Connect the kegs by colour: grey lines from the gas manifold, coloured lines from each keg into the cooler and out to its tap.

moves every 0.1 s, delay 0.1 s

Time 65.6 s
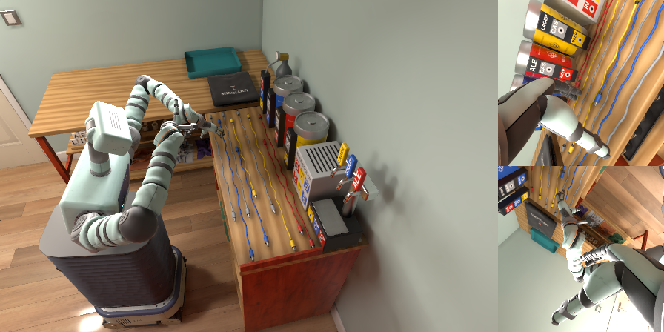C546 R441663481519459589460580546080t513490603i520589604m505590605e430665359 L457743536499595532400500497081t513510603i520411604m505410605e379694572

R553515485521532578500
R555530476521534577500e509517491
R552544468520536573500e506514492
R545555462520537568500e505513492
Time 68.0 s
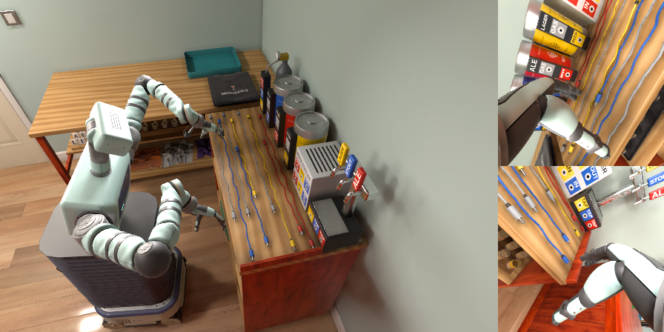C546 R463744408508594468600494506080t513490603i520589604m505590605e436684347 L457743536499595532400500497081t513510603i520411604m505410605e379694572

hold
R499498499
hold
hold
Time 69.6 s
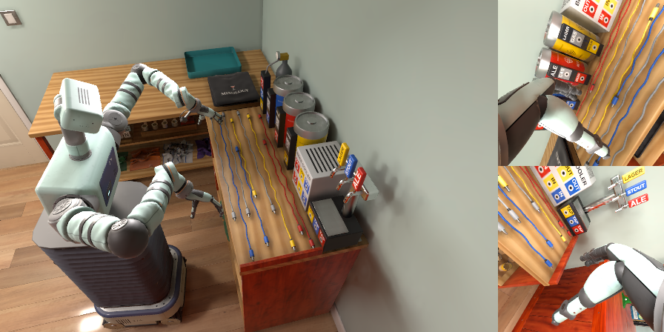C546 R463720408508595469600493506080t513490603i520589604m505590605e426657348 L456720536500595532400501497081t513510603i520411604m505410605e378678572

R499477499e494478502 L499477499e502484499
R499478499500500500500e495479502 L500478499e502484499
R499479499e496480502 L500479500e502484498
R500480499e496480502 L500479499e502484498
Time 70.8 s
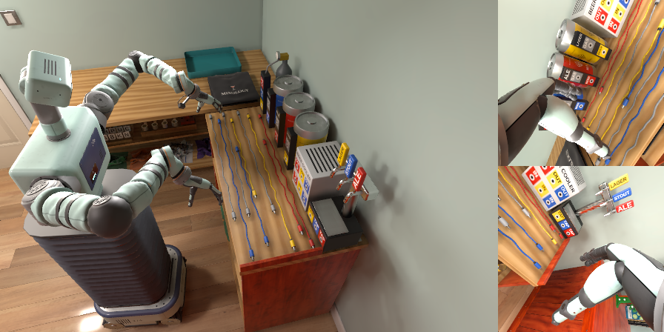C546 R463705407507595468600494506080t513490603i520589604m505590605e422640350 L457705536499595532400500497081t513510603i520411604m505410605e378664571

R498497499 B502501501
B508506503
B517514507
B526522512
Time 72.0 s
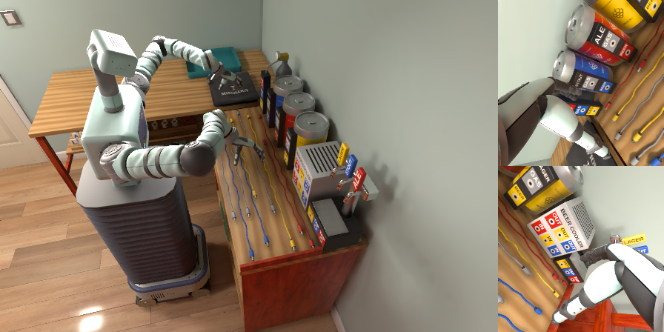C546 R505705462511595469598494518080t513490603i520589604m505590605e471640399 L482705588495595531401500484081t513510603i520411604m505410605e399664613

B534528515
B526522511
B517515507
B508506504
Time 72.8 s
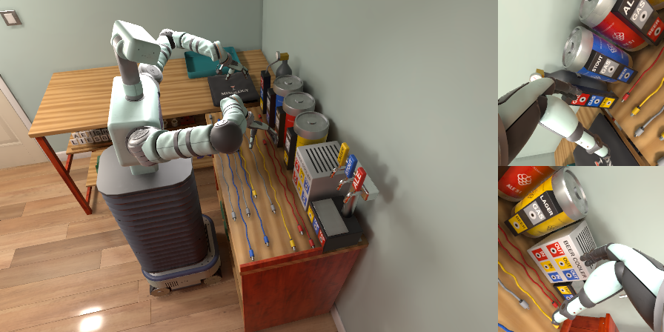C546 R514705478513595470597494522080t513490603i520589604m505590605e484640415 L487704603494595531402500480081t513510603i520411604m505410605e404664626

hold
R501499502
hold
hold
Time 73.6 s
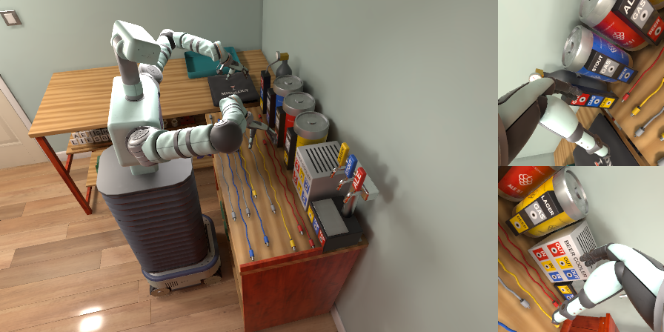C546 R512705477513595470597494522080t513492604i520584605m505587605e484639414 L488705604494595531402500480081t513508604i520416605m505413605e404664626

R477502488t500515501i500488500m500488500 Lt500485501i500512500m500512500
R483511491t500512500i500489500m500488500 L499501498t500488500i500511500m500512500
R491522495t500512500i500489500m500488500 L499505498t500489500i500511500m500512500
R497535498t500513500i500489500m500488500 L499513499t500487500i500511500m500512500
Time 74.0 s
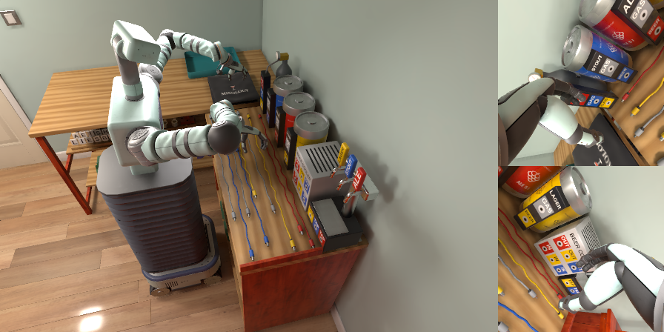C546 R505712474513595470597494522045t513510605i520566606m505569605e484640413 L487707604494595531402500480046t513491605i520434606m505431605e405665626

R500545499t500512500i500488500m500488500 L500520499t500488500i500512500m500512500
R500550499t500510500i500494500m500488500 L500523499t500490500i500506500m500512500
R499550499501500500500t500503500i500495500m500495500 L499525499t500497500i500505500m500505500
R498550499t500503500m500496500 L498525499t500497500m500504500
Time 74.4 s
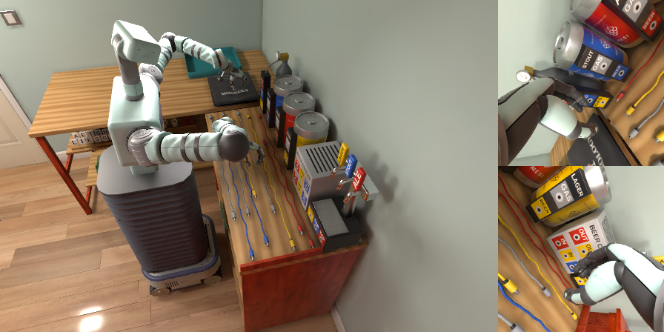C546 R506732474512595470597494522025t513520605i520558606m505558605e490655418 L488717604493595531402500480026t513480605i520442606m505442605e405669627

R498550499t500505499i500495499m500497499 L498525499t500495499i500504499m500503499
R498550499t502522493i499488496m500489496 L499525499t502477492i499512496m500512495
R499549499t500505499i500498499m500498499 L499525499t500497499i500502499m500502499
R499544499t500496501i500504501m500502501e501534510 L499524499t500504501i500497501m500497501
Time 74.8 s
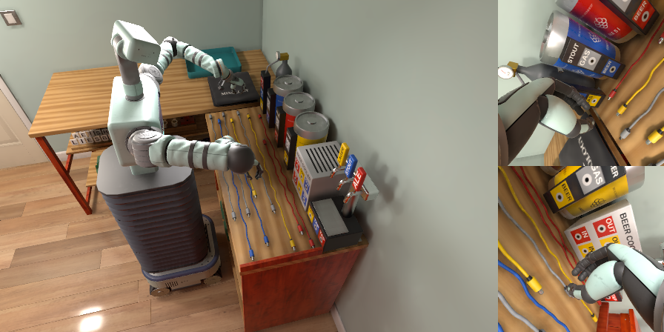C546 R505755474512595470597494522004t514533602i519549603m505551603e493673422 L487729604493595531402500480004t514467601i519451603m505450603e405675627

R499536499t499490503m500505502e500527509 L499520499t499510503
R499523499 L499512499
R499511499 L499505499m500499501
R499503499
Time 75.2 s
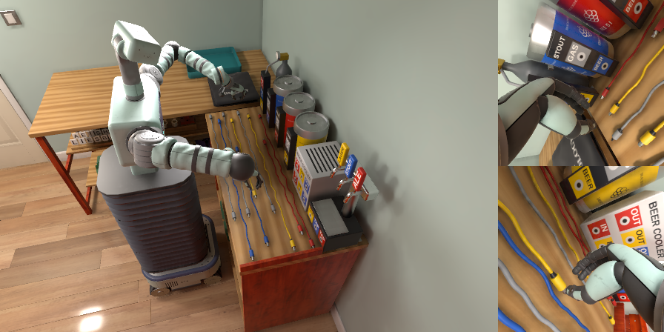C546 R505767474512595470597494522019t513524604i520555605m505555605e493681424 L487736604493595531402500480019t513477604i520445605m505444605e406679626

L499499498
hold
hold
R501499500
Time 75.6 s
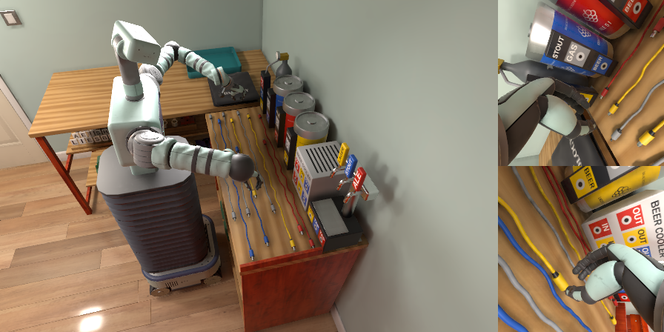C546 R505767474512595471597494522020t513523605i520555605m505555605e493681424 L487736604493595531402500480020t513477604i520445605m505444605e406679626

R501500501
R501505501
R501510501500499499500
R500512500
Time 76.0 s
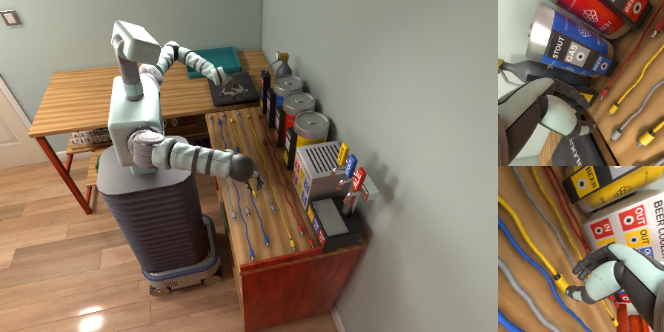C546 R506770475513595470597494523020t513523605i520555605m505555605e493684425 L487736604494595531402500480020t513477604i520445605m505444605e406679626

R499512500500500500500
R500508499
R500504499
R501501500
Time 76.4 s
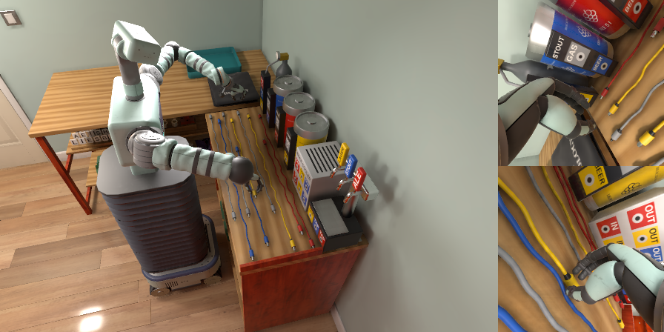C546 R506774475513595470597494523020t513523605i520555605m505555605e492687426 L487736604494595531402500480020t513477604i520445605m505444605e406679626

R503499500
R504499500
R504499500
R502500500
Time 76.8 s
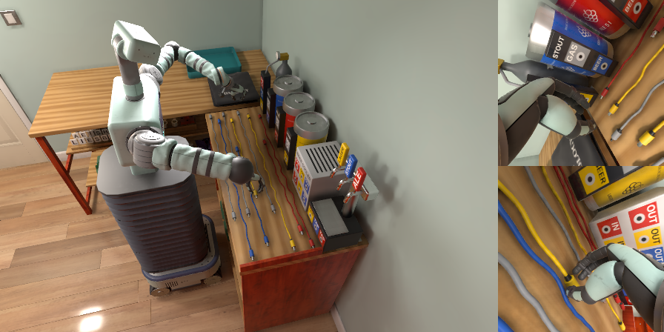C546 R508774475513595470597494523020t513523605i520555605m505555605e492687426 L487736604494595531402500480020t513477604i520445605m505444605e406679626

R500501500
R499502499e500500504
R499502499
R499502499
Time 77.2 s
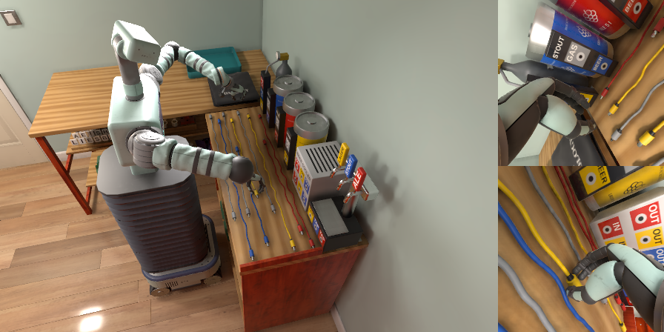C546 R508775476513595470597494523020t512523604i520555605m505555605e492687427 L487736604494595531402500480020t513477604i520445605m505444605e406679626

hold
L500498499
Rt502499500
R499501497t502503500i500497500m500498500
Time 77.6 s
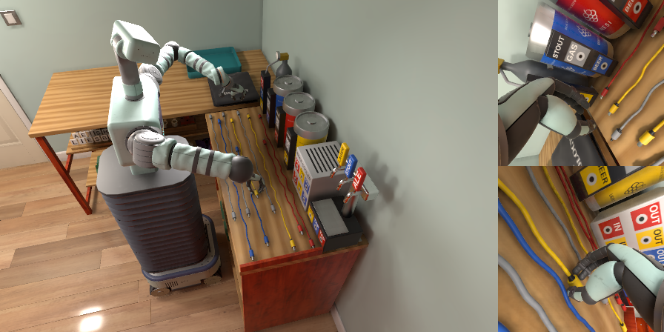C546 R508775476513595470597494523019t511523604i520555605m505555605e492687427 L487736604494595531402500480020t513477604i520445605m505444605e406679626

Rt502505500i500495500m500495500
R500501497
R500501497t501502500i500495500m500495500
Rt501504499i500498499m500498499
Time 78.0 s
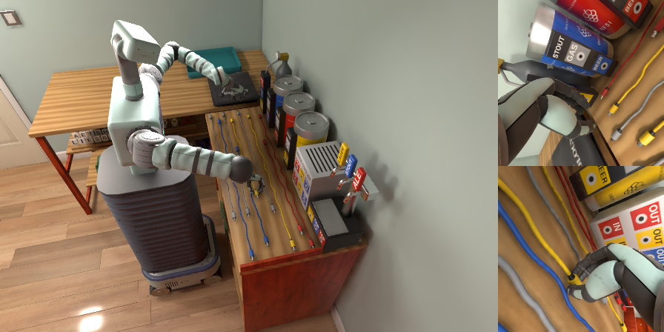C546 R508775476513595471597493523014t512526605i520552606m505552606e492687427 L487736604494595531402500480020t513477604i520445605m505444605e406679626

Rt501513496i499494498m500495497
R499501497t502522492i498490496m499491495
R499497497t503523491i498488496m499489495
R499493498i498487495
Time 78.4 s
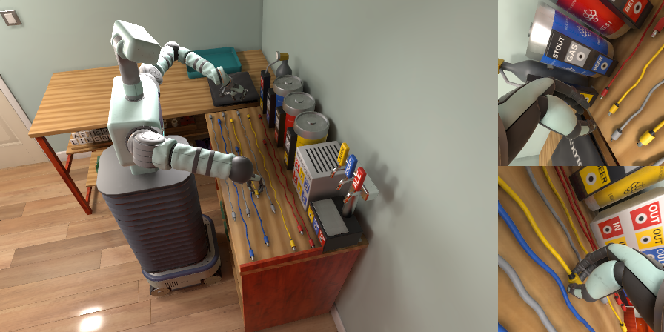C546 R508775475513595471597494523011t513528604i520552605m505551605e492687427 L487736604493595531402500480020t513477604i520445605m505444605e406679626

R499488498t502519493i499489496m500490496
R499485497t501515495i499491497m500493497
R502485490
R505488480i498492497
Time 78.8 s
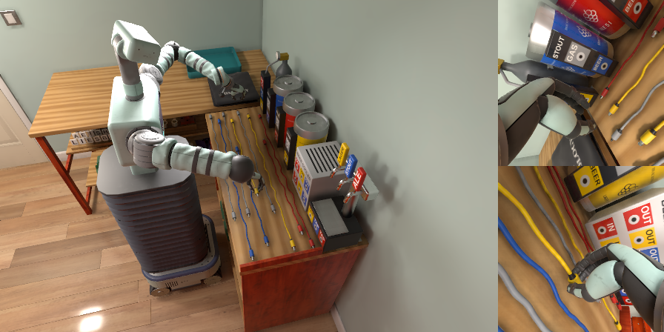C546 R509769472513595470597494523011t513527604i520551605m505551605e493683424 L487736604494595531402500480020t513477604i520445605m505444605e406679626

R508493467e496487474
R511497456e493486467
R512499450t501517494i499491497m499492497e489487462
R513499448t502519492i499490496m499491496e486487461
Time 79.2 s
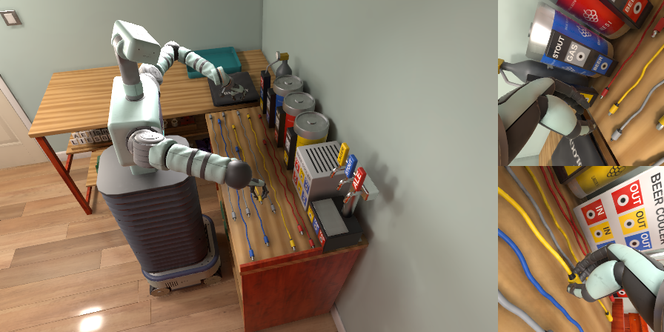C546 R513768456513595471597494523011t513528604i520551605m505551605e489677409 L487736604494595531402500480020t513477604i520445605m505444605e406679626

R513499447t502521491i498489496m499490495e484486463
R513499447t502522491i498488496m500489495e482487465
R514498447e481488469
R514498447
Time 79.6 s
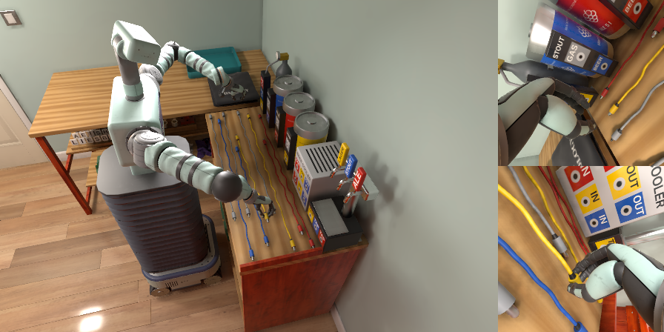C546 R520768430513595471597494523010t513528604i520551605m506551605e481671393 L487736604494595531402500480020t513477604i520445605m505444605e406679626

R513499448e476495469
R512499450
R511498458
R508499468
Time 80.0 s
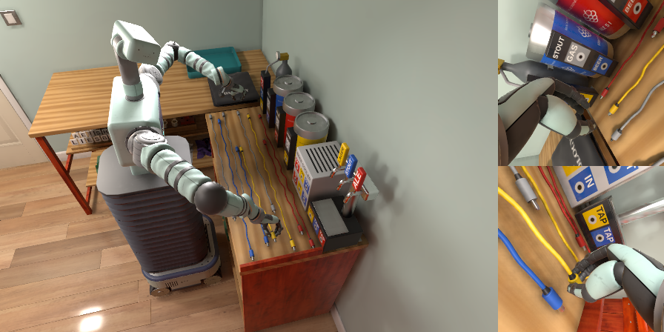C546 R524768411513595471597494523010t513528604i520551605m506551605e471668382 L487736604494595531402500480020t513477604i520445605m505444605e406679626

R504502481t502519492i498490496m499491496
R502505492t502517494i498492497m499492497
R500509498t501515494m499493497
R499511500
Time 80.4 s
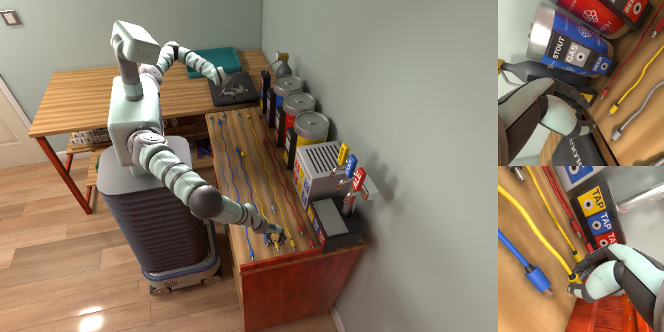C546 R526772406513595470597494523011t513528604i520551605m506551605e470670381 L487736604493595531402500480020t513477604i520445605m505444605e406679626

R499510500
R499507500
R499503500
hold
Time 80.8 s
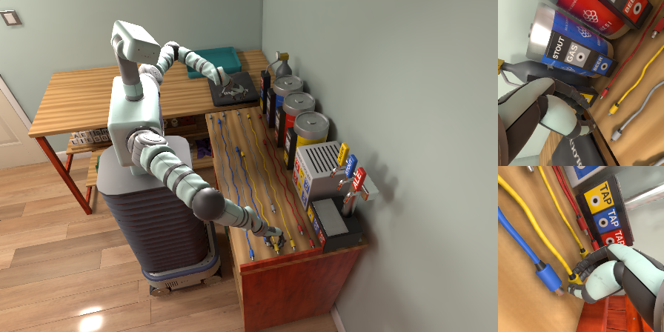C546 R526775406513595470597494523011t512527604i520551605m505551605e471673382 L488736604493595531402500480020t513477604i520445605m505444605e406679626

hold
hold
Rt501508498i499496499m500496499 L503499504501500499500
Rt501500500i500499500m500499500 L508498509501500498500
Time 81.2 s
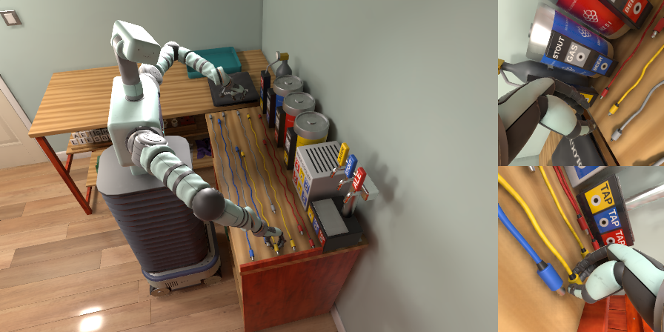C546 R526775406513595470597494523011t512527604i520551605m505551605e471673382 L488736604494595531402500480020t513477604i520445605m505444605e406679626

Rt500499500i500501500m500501500 L514498516500500498500
R499496500t500499500i500502500m500502500e503497503 L519500521500500498500
R499489500t500499500i500502500m500503500 L521505523501500497500
R500482500i500502500 L520511523501500497500
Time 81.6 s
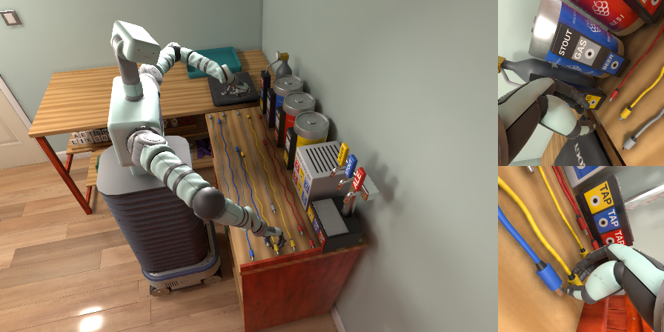C546 R526773406513595471597494523016t512525604i520554605m505553605e471671382 L497737613497595532402503480020t513477604i520445605m505444605e408682626

R501476501 L514520516501500497500
R504473502t500499500m500501500 L508526510
R515472504500501500500i500501500m500501500 L503529505
R527475507t500499500 L500530501
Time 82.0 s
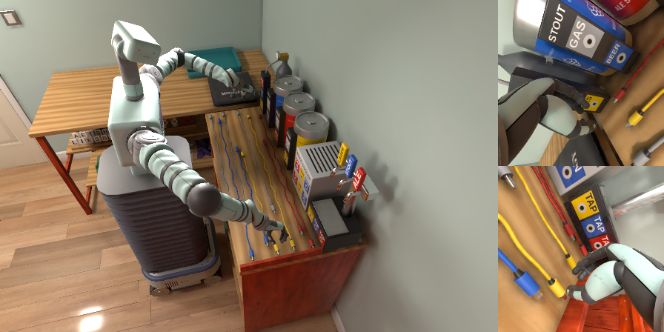C546 R529763407513595470597494522018t512524604i520555605m505555605e469664381 L501748618499595532402506480020t513477604i520445605m505444605e411689624

R532488509500502500500 L499530499
R530500508 L499530500
R519509505500501500500 L499529500
R507514502 L499524499
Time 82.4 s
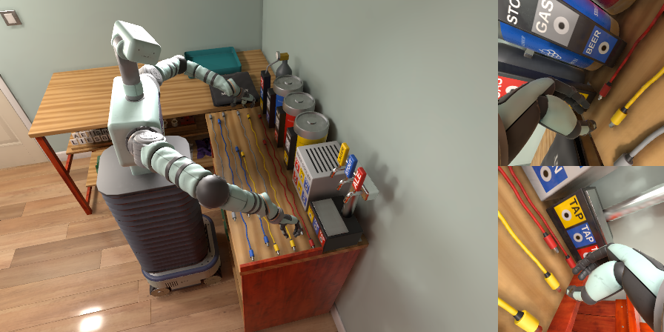C546 R542763410512595470598494520019t512524604i520555605m505555605e475665387 L502763618499595533402506480020t513477604i520445605m505444605e412697622

R500513500 L498516499e504508496
R498510499 L498507499
L499502499
R499501500
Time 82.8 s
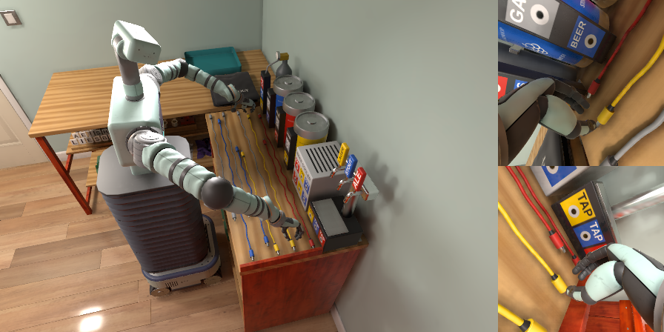C546 R542767410512595470598494520019t512524604i520555605m505555605e477669388 L501767618499595533402506480020t513477604i520445605m505444605e413699620

hold
hold
hold
hold
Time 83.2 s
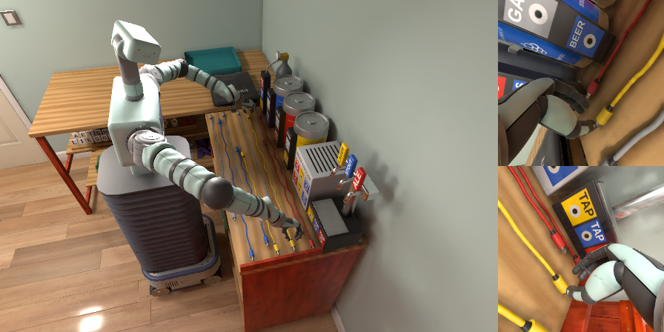C546 R542767410512595470598494520019t512524604i520555605m505555605e477669388 L502767618499595533402506480020t513477604i520445605m505444605e413699620

L499498501
hold
hold
hold
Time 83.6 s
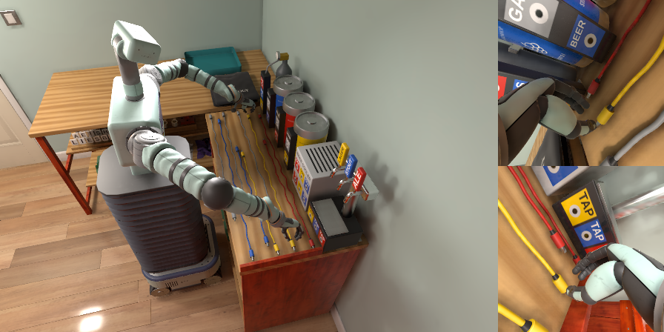C546 R542767410512595470598494520019t512524604i520555605m505555605e477669388 L502767618499595533402506480020t513477604i520445605m505444605e413699620

R500500500 L499500498
R500503500 L499503496500501500500
R500508500499499499500 L500508495499502499500
R500512499 L501513495
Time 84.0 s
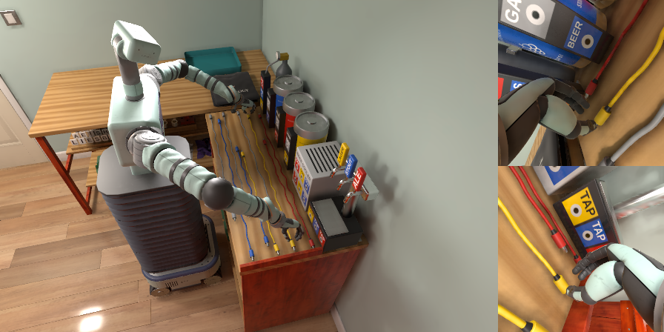C546 R542769410513594470598494521019t512524604i520555605m505555605e477671389 L502769617500595532402506482020t513477604i520445605m505444605e413701620

R500514500 L500515497500501500500
R499514500 L499514499
R499509500 L499509499
R499505500 L498505500
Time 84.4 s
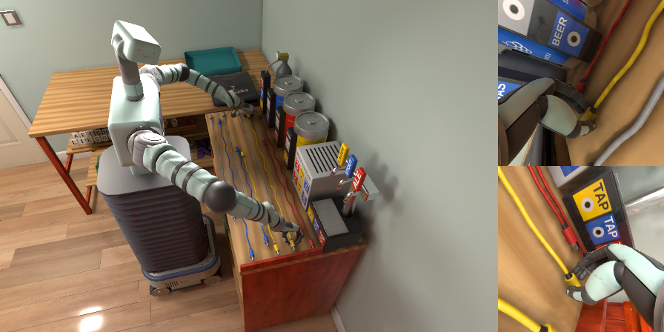C546 R542775410513594469598494521019t512524604i520555605m505555605e478676390 L502775616500595532402506482020t513477604i520445605m505444605e414705618

L498501500
Li500499500
hold
hold
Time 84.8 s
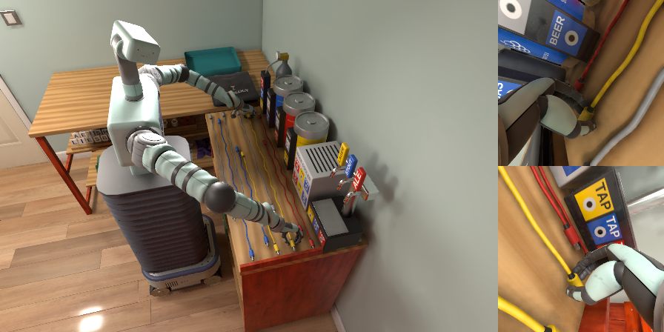C546 R542776410513594470598493521019t512524604i520555605m505555605e478677390 L502776616501595532402507482020t513477604i520444605m505444605e414705618

Rt500504500i500495500m500495500 Lt500496500i500504500m500505500
hold
Ri500495500m500495500 Li500505500m500506500
R498501499500500501500t500499500i500493499m500500499 L499501500t500501501i500506500m500501500
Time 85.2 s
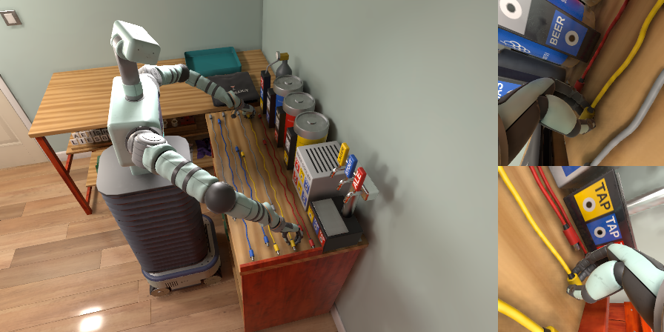C546 R543775410514594470598493521014t512526604i520554606m506552606e478677390 L502775616501595532402507482015t513474604i520446606m505448606e414705618

Rm500500499 Lt500501500
Rt501500500i500496500m500499500 Lt500501500i500507499m500500499
Rt501511497i499495498m500495498 Li500508499
Rt502520493i499491496m499491496 Li500508499
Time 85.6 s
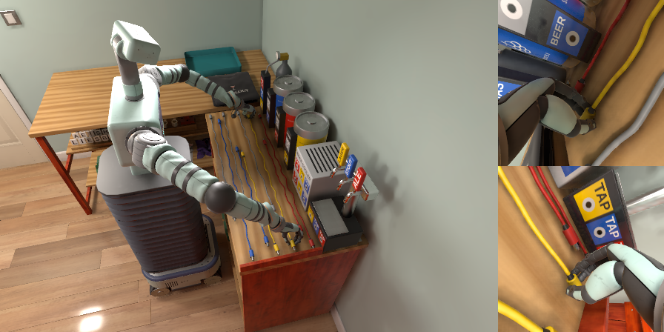C546 R543775410513594470598493521012t513526604i520552606m506551605e478676390 L502775616501595532402507482015t512477605i520449607m505448605e414705618

Rt503525491i498487495m499489495 Lt500497500i500503499m500501500
Rt502522491i498487495m499489495 Lt501488497i499507497m500505498
Lt502479493i498510495m499509496
Lt503475490i497514494m499511495
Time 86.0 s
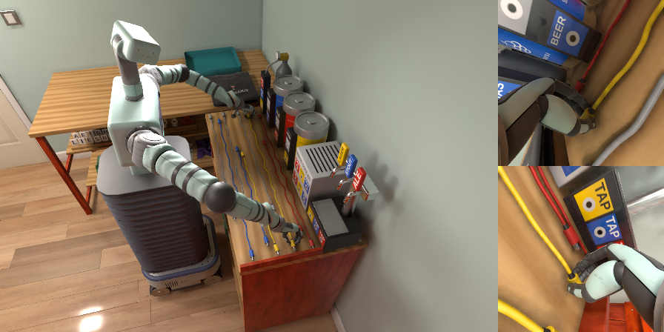C546 R543775410513594470598493521010t513528604i520552605m505551605e478676390 L502775616501595532402507482011t512474604i520450606m505450604e414705618

Lt503477491
hold
Li498514495
hold
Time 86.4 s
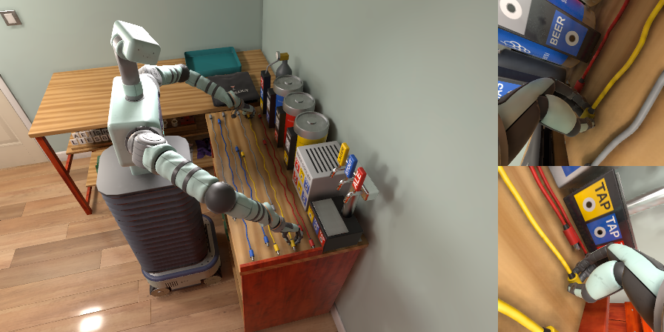C546 R543775410513594470598493521010t513528604i520552605m505551605e478676390 L502775616501595532402507482010t512473604i520450605m505451604e414705618

R498500499 L498500499
R498499499 L498499499
R498493500 L499494498
R498484501 L500485497
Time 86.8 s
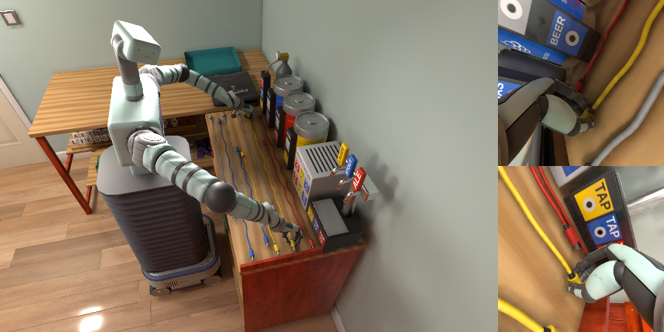C546 R542774410513594470598494521010t513528604i520552605m505551605e478676390 L502774616500595532402506482010t512474604i521451606m505451604e414704618

R498473504t501514495i499490497m500492497 L501473493t502483494i497509497m500506498
R497463507 L501463486
R496456511 L503456479
R495451516500499500500t502516494m499491496e494467498 L506450471t503481493i498511496m499508497e513481502
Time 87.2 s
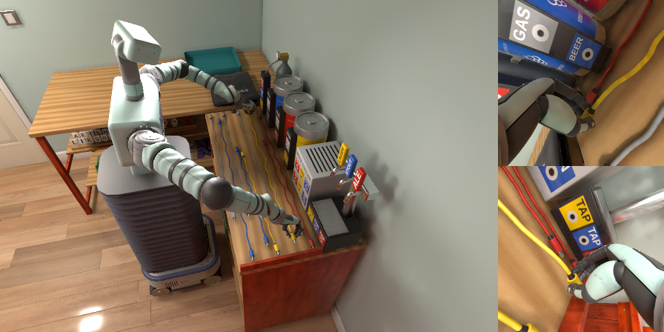C546 R542760413513594470598493521011t512527604i521551605m506551605e475665387 L503760610501595532402507483010t512474604i520451606m506450605e414699620

R493449519500497500500t502519493i498490496m499490495e492466499 L507448464500503500500t503479492i498513495m499509496
R491448521500494501500t503521492i497489496m499489495 L507448458500506500500t503477490i498514494m499510495
R487447522499489501500t503522491i497488495m499488494 L503447454500510501500
R482447522499484500500e477479486 L497447451500515501500
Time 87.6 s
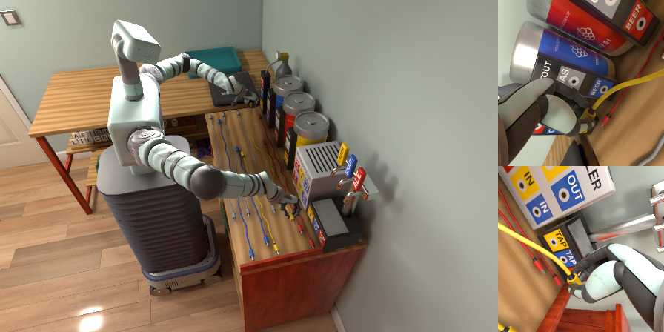C546 R538737422516594470595494531010t512527604i520551605m506550605e469651384 L506737592503595532401506491010t512474604i521452605m505451605e421690620

R475447521499482500500e471484481 L490447448501518501500t504476490i496512495
R469447519499481501500 L484447447501520501500
R465447518500480501500 L480447446500520501500
R463447519500479500500 L478447446500520501500
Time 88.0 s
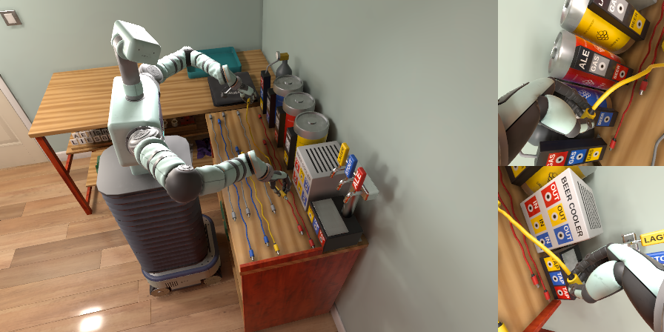C546 R526714431523594475583495556010t512527604i520550605m506550605e454645375 L500715569512594532402506520010t512474604i520451606m505451604e426680619

R463448518499479500500 L477448446500520501500
R464450518499479501500 L477450446500520501500
R464456518499480501500 L477456446500520501500
R465463518499480501500 L477463446500520501500
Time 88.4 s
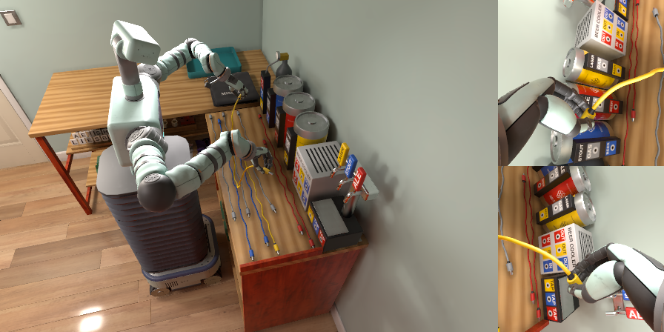C546 R510693440530593482561496579010t512527604i520550605m506550605e441646369 L490694546521594528413504549010t512474604i520451606m505451604e436668614

R465473519499479501500 L477473446500520501500
R466483519500479501500 L477483446500520501500
R467490518500480501500 L477491447500520501500
R468495517499480501500 L477496449500520501500e529499468
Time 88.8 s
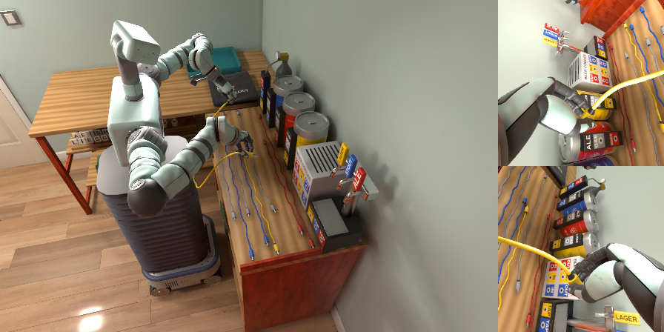C546 R496686448534594490534497594010t512527604i520550605m506550605e437647368 L480686522527593523431503572010t512474604i520451606m505451604e449660602

R470499516499479501500 L479498454500520501500e526505470
R475501513500479501500 L482500462500520501500e521511474
R482504511500480501500 L488505471500520501500e515518482
R490511509499480500500 L495512482500520501500t503479492i498511495m500507497e509530490
